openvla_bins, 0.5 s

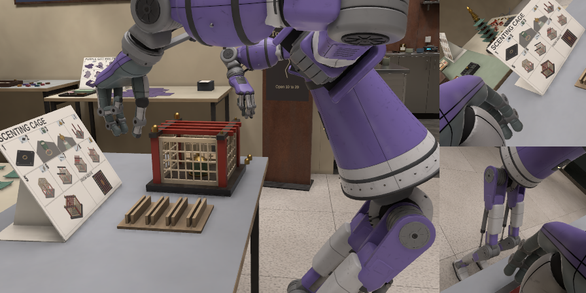R 96 -119 1605, 2 97 25, 34 22 -91, 32, tips 15 23 124, 24 70 125, 6 70 125, -10 40 66. L -159 -32 767, 2 97 25, 82 12 -55, 24, tips 15 -27 125, 24 -66 125, 6 -66 125, -10 -40 66. Base. Camera 481, -2 -97 -25

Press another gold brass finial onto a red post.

131 208 150 128 127 128 84 128 128 128 128 128 128 128 128 128 128 128 128 128 128 128 128 128 128 64 128 128 128 128 128 128 128 128 128 128 128 128 128 128 128
